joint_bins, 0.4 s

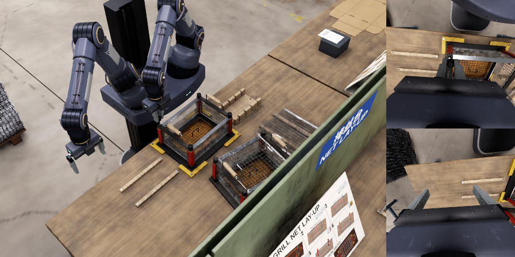R joints 24 8 -31 91 -8 66 -51, 286 -560 219, 0 0 -100, 0 100 0, 110. L joints -73 53 -16 81 3 64 59, 286 -217 183, 0 0 -100, 0 100 0, 18. Torso joints 531. Base. Camera 1244 -926 1430, -48 46 -75, 71 70 -4

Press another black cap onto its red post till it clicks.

128 128 128 128 128 128 128 255 129 130 128 127 128 127 128 0 128 128 128 128
